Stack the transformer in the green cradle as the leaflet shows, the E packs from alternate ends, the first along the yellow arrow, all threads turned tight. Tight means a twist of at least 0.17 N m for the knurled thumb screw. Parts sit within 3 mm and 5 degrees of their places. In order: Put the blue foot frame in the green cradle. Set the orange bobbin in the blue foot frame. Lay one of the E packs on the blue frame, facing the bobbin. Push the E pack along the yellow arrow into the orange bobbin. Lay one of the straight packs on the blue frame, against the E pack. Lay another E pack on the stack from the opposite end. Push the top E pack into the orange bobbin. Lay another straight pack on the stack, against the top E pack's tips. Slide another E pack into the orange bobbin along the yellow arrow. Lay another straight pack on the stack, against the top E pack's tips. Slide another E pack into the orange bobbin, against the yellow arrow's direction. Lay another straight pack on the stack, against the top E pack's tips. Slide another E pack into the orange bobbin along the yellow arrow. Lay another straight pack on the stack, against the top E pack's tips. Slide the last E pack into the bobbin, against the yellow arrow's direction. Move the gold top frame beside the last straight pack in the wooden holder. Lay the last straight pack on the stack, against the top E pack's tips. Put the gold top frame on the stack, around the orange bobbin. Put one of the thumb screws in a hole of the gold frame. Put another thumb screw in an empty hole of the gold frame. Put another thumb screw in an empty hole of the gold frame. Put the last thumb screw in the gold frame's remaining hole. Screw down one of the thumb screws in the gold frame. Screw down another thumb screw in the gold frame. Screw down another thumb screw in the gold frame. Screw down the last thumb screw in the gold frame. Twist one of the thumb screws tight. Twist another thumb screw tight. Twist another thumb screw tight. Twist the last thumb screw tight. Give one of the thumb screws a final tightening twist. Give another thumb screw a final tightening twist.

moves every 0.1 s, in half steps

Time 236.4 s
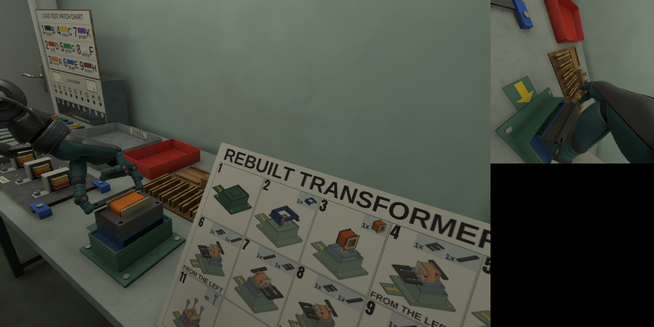C525 R439573358547584471543507590093t517495622i524628605m504602623r491531578l482532570e392528326

hold
hold
hold
R503502501
R504504500500498500500
R506506499501498502500
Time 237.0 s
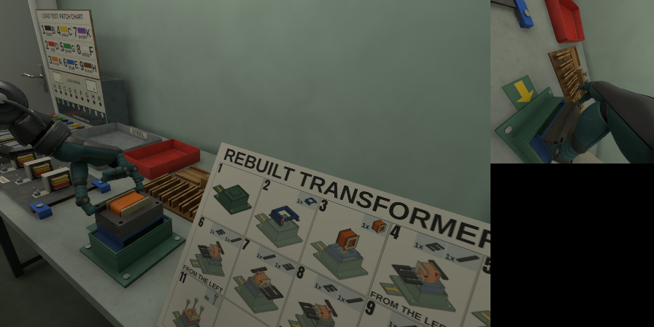C525 R439574358547584472543507590093t517495622i524628605m504602623r491531578l482532570e392528326

R508506498501498502500
R508506498
R506504499
R503502501
R503502501
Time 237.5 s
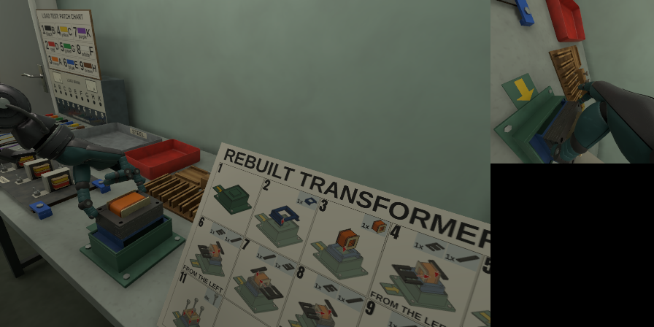C525 R440575358546584472542507591093t516495622i524628605m504602623r491531578l482532570e393529325

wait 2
Rt499500500m500499500
hold
Rt500499500m500501500
hold
R500496500t500499500m500501500
R500490500t500499500m500501500
R499480503t500496500i500493505m501501500
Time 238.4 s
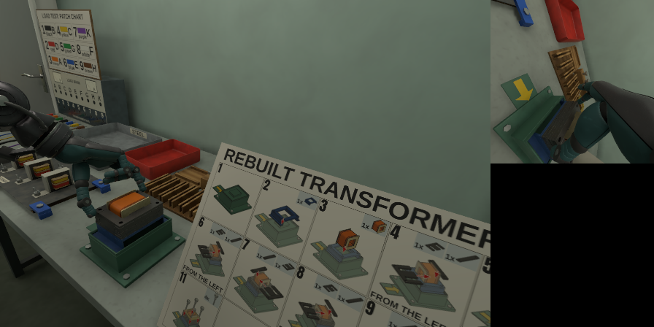C525 R440573358546584472542506591093t516493622i524628605m504604623r491531578l482532570e393529325

R499474503i500492506
R499480503t499497500i500485510m502501500
R501486502i500485509
R501492502t499500500i500486507
Ri500491504
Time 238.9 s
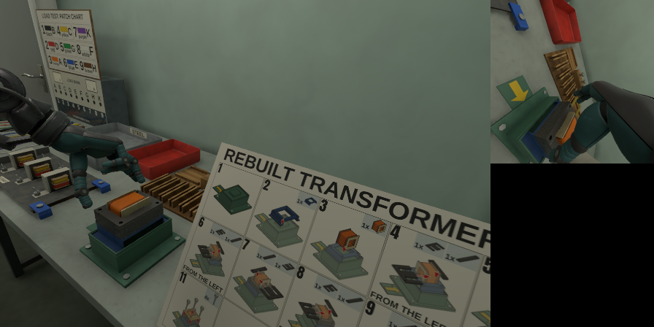C525 R440569358547584473542506591093t516490622i524608617m506605623r491531578l482532570e393525325

Ri500494502
hold
R503500501
R512490504502500503500i500499501
R530480510505502504500
R559476520508504509500
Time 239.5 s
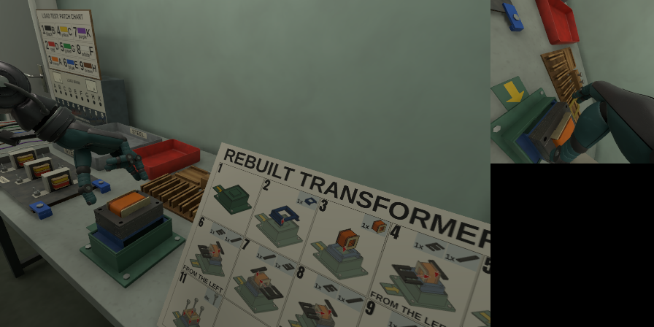C525 R443567359545585474542506590093t515490622i524604619m506605623r491531578l482532570e396523326

R587476531510504513500
R610484538511506514500
R618496540512506516500
R618506540512506516500
R613516539514506515500
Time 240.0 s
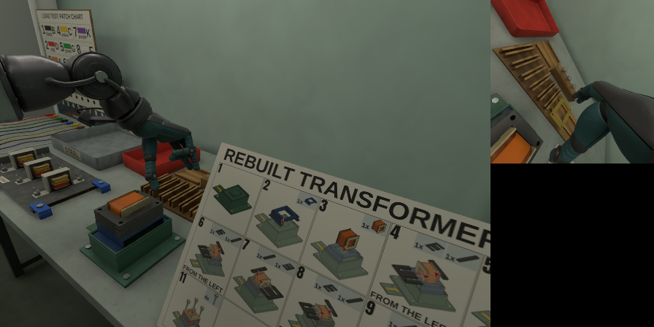C525 R471564369530593481547503588093t515490622i524603619m506605623r491531578l482532570e428518335

R598544534513506513500
R581572528513506513500
R567588522513506513500
R556592519511506514500
R542574514509504511500
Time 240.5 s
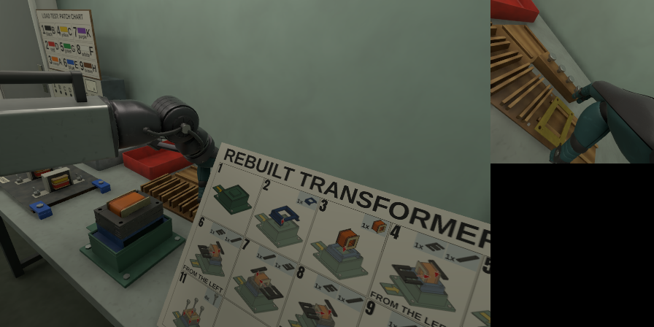C525 R492583377515598490551501586093t515490622i524603619m506605623r491531578l482532570e454533341

R524548509506502506500
R511522503
hold
hold
hold
hold
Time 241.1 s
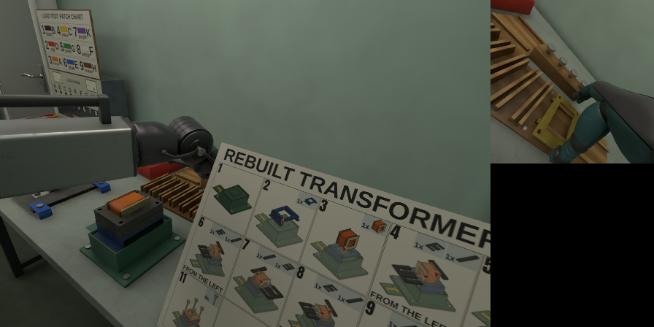C525 R496589378513599492552500585093t515490622i524603619m506605623r491531578l482532570e458538341

hold
hold
R498500501
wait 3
R500506500
R500512500
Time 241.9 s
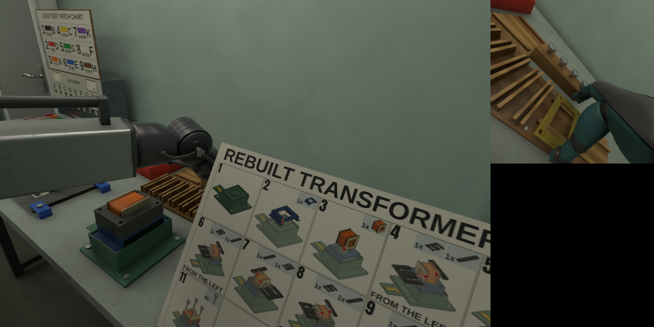C525 R495590378513599492552500585093t515490622i524603619m506605623r491531578l482532570e458539341

R500520500
R500524500
R500520500
R501512502
hold
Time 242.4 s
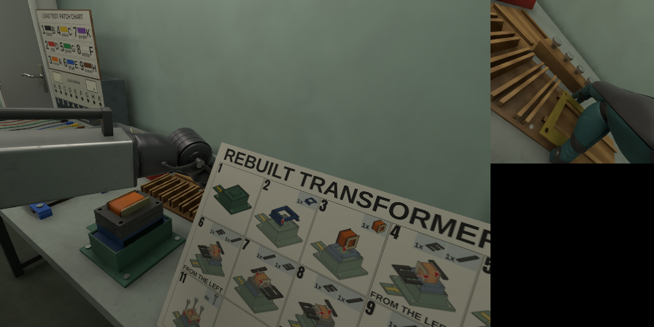C525 R495595379513599492552500585093t515490622i524603619m506605623r491531578l482532570e458543341

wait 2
Rt500504500i500497501m500497500
R500500500t500505500i500496501m500495500
Rt500505500i500496501
Rt499500500i500501500m501496500
Rt500504501m500499500
Rt500510502i499497501m500496501r500499497l501500499
Rt500517502i499494502m500493501r500499496l501499496
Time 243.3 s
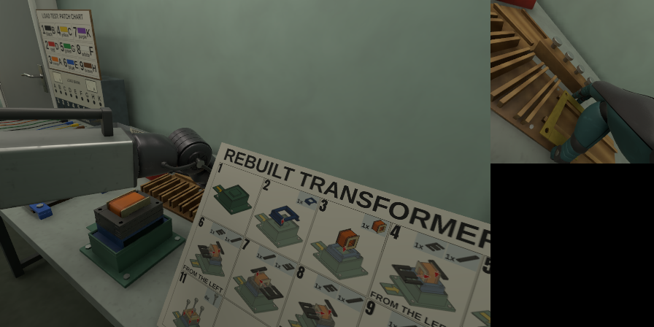C525 R495595378513599492552500585093t515493622i524603619m506601623r491531578l482532570e458543341

Rt500517502i499493502m500491501l502499496
R500498500t500516501r500499496l502499496
R500494500r500499496l502500496
R494478499i500494502r500499496l501499496
R486456492r500499496l501499496
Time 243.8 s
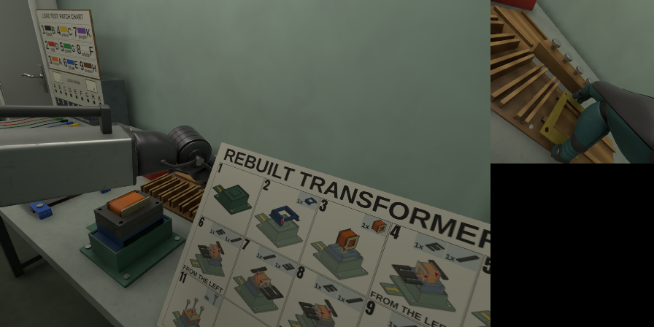C525 R495593378513599492552500585092t515495622i524602620m506601623r492529573l484531563e457541341

R472434484r500499496l500499496
R459414478501500497500
R448408473500500496500r500499496
R442414470500500496500r500499496l500501499
R433432464500500496500
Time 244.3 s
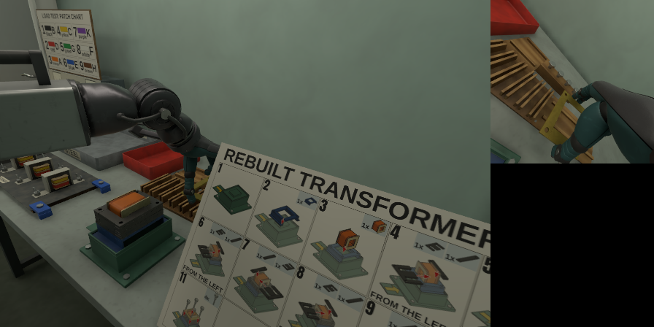C525 R483571372516598493552498585091t515495622i524601620m506601623r492528568l483530559e444523334

R420458458500500496500
R408480453501500497500r500500497l500501499
R400492448501500497500
R403500449
R413506455499500498500
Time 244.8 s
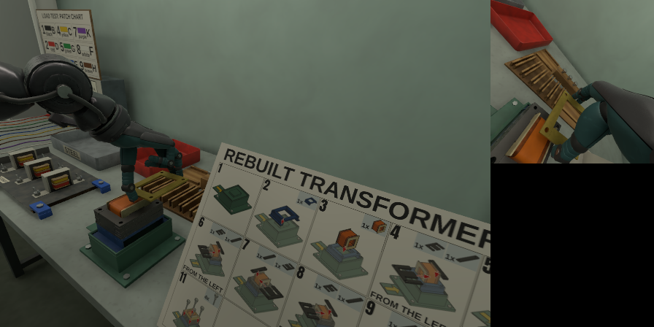C525 R458564358520598494552495585091t515495622i524601620m506601623r492528565l483531557e418519319

R435508467499500498500
R464510480r500501498
R486508492
hold
hold
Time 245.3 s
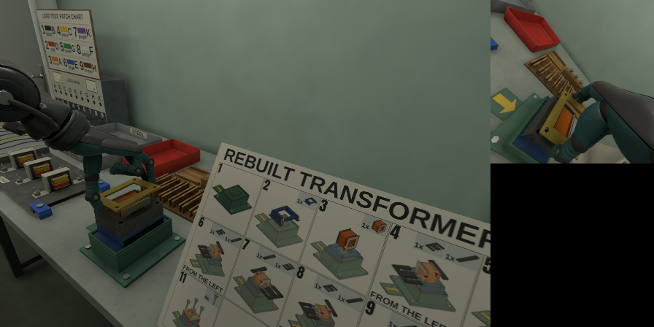C525 R448566353521598493552495585091t515495622i524601620m506601623r492528564l483531556e408521314

hold
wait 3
R501502502
hold
hold
hold
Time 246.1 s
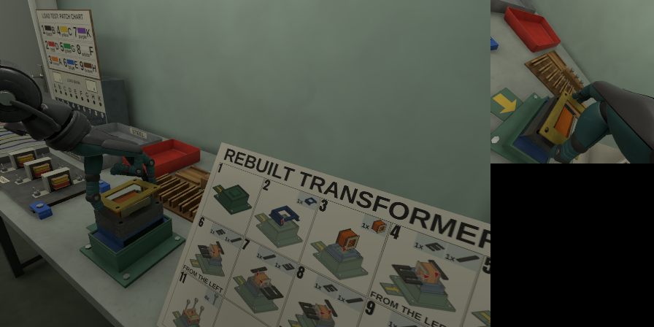C525 R448566353521598493552495585091t515495622i524601620m506601623r492529564l483531556e408521314

R502504499503500501500
R502508499504500502500
R502510499504500502500
R503510501502500503500
R504508502500500504500
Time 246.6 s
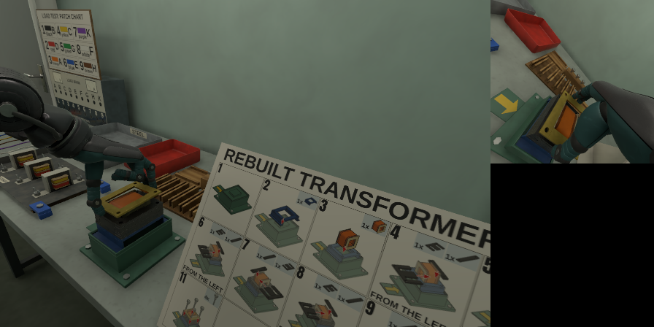C525 R448569353518598496552494585091t515495622i524601620m506601623r492529564l483531556e409523313

R506504501501500506500
R506504501501500509500
R503508501498500513500
R503512501499500510500
R501514502
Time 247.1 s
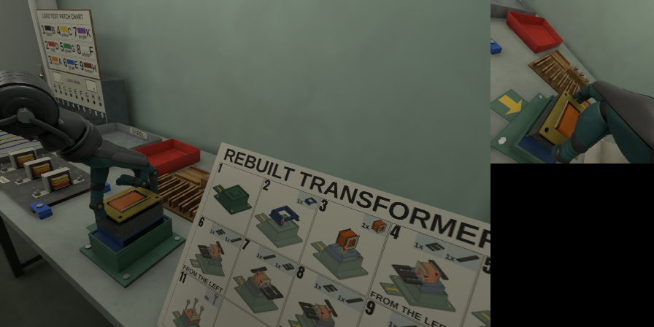C525 R449571353510599496553498585091t515495622i524601620m506601623r492529564l483531556e413523313

R500514500
R500510500
Ri501495502m499491501
R503502501
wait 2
Rt501512501i500496501m500493500
Rt500504500i500499500m500498500
Rt500499500i500501500m500501500r500500501
Rr500500501
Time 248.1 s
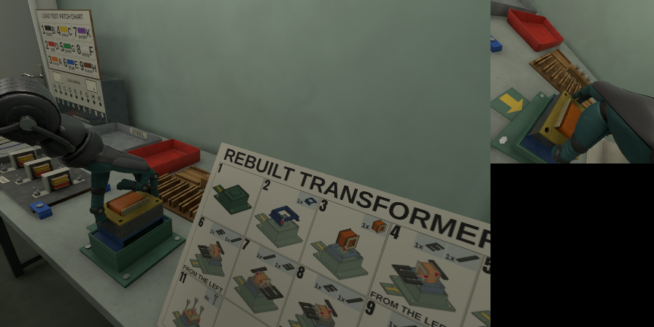C525 R449573353510599496553498585093t515493622i525602619m506602623r492528565l483531556e413525313

Rt500499500i500501500m500501500r500500499
Rt500499500m500501500r500500499
Rt500498500i500501499m500502500r500500499
Rm500501500r500500501
Rr500500501
Rm500501500r500500504l499501504
R500498500i499500500r500500505l499500506
R500494500t500499500r499502508l500500510
R501490502r499502508l500501507
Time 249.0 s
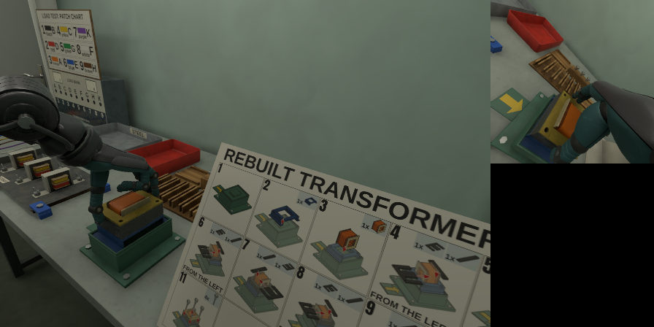C525 R449572353510599496553498585093t515490622i524604619m506605623r492529572l482531564e413525313

R501482502r499503506l500501505
R501476502r500501503
R503480501r500501502l500500502
R503486501l500500504
hold
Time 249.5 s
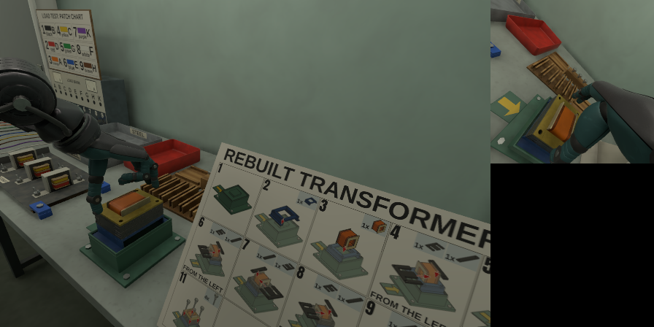C525 R449567353510599496553498585093t515490622i524604619m506605623r491531578l482532569e413520313

Rl500500502
R501500502l500500501
hold
R501498502t500502500i500498501m500499500
R505488509t500506500i500495502m500495500
R513474520501502502500t500509500i500492502m500492500
R525464545502504503500t500511500i500491503m501489500
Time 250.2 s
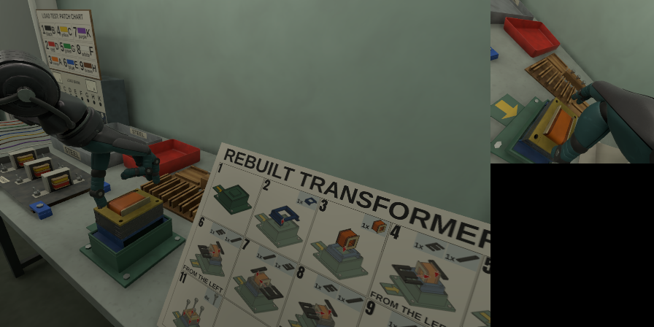C525 R450564355510599496553498585090t515495622i524599620m506601623r491531578l482532570e414518315

R536464570502506503500t500511500i500490502m501489500
R548478590502506503500t500511500m500489500
R554492600502506503500t500511500i500492501m500489500
R556498606502508503500t500509500i500491501m500488500
R556500606504508502500t500507500i500489501m500488500
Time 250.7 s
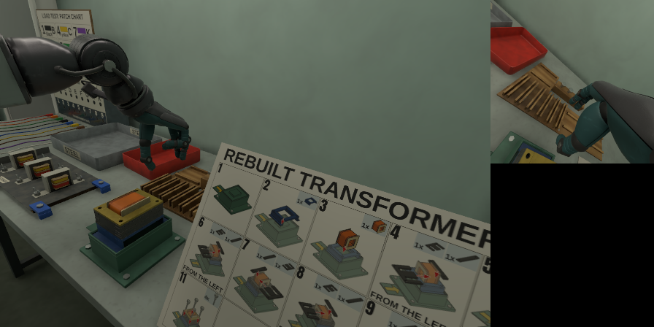C525 R462559380506600497558499581059t515511622i524586623m506584623r491531578l482532570e429512339

R556502606504506502500t500505500i500489500m500490500
R555506605504506502500t500505500i500491500m500495500
R550522596504508502500t500506500m500497500
R545542585504508502500t500504500
R537564569504506502500t500500499i500496499m500496499r500500499l501500500
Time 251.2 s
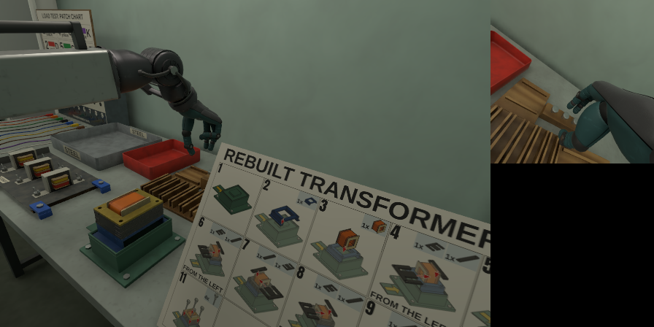C525 R476563407502600499564500577040t515519622i524574623m506574623r491531578l482532570e444516365

R529580555502506503500t500497500i500499500m500499500l500500501
R520568537502504503500t499500500
R511544522503502501500t500501500i500501500m500501500
R505520509502502499500t500507499i500497499m500498499l501500499
R501504502t500504500i500501500m500501500l501501500
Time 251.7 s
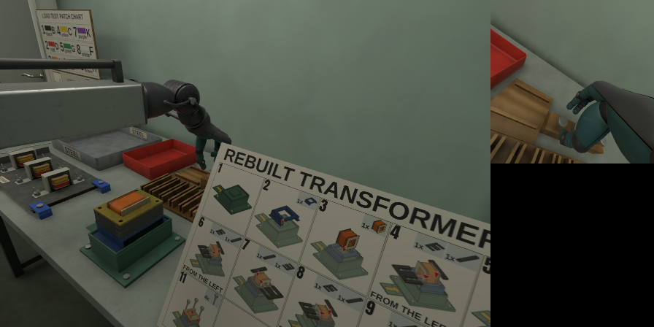C525 R481578417500600500566500575038t515519622i524572623m506572623r491532578l482532570e449528374

Ri500501500m500501500
hold
Rl500500501
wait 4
R502506499
R500514500
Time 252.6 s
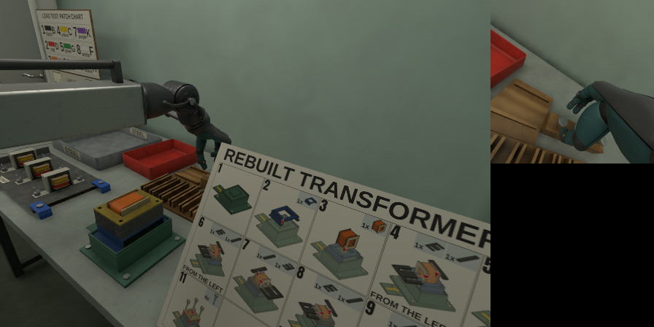C525 R481578416500600500567500575036t515522622i524573623m506573623r491532578l481532570e449529374

R500522500
R500528500
R500522500
R500512500
hold
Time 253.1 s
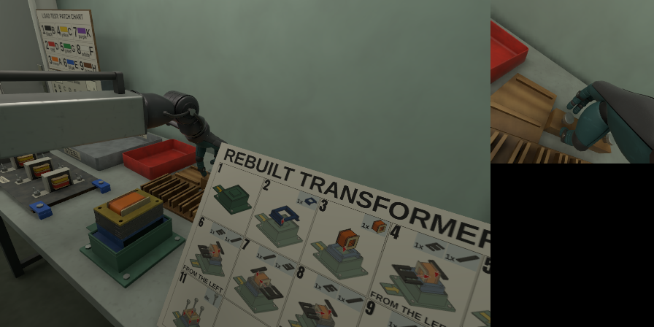C525 R481584416500600500567500575036t515522622i524573623m506573623r491532578l481532570e448534374

R502502499
hold
R500500500
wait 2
Rt500503500i500497500m500497500
Rt500505500i500496500m500495500
Ri500496500
